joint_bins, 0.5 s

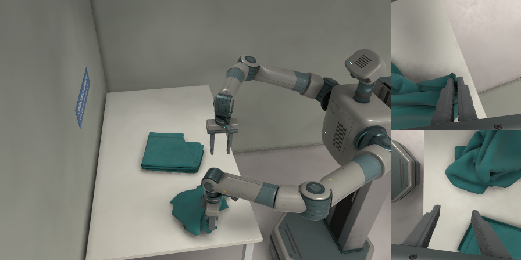R joints 108 12 -99 78 -73 90 -22, 657 -11 1014, 1 -3 -100, 100 -6 2, 61. L joints 95 33 -100 68 96 -85 21, 746 284 880, 0 0 -100, 23 97 0, 7. Torso joints 627. Base. Camera 926 1119 2007, -11 -79 -60, -99 14 -1

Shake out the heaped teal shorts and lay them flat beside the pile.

121 113 122 124 129 114 202 95 129 130 130 119 129 125 127 16 128 128 128 128
